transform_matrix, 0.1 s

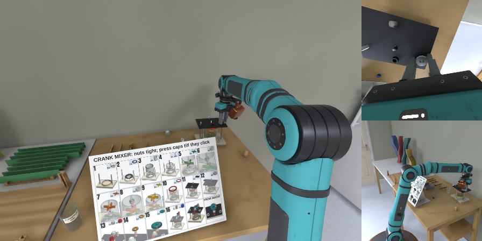R 789 66 943, 0 0 -100, 60 -80 0, 29. Base. Camera -66 252 1393, 88 6 -47, 7 -100 -1
matrix: 0.800 0.601 0.002 0.789 0.601 -0.800 0.003 0.066 0.003 -0.001 -1.000 0.943; gripper: 0.029
base: 0.000 0.000 0.000

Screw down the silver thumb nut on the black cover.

matrix: 0.887 0.462 0.001 0.789 0.462 -0.887 0.002 0.065 0.002 -0.001 -1.000 0.943; gripper: 0.000
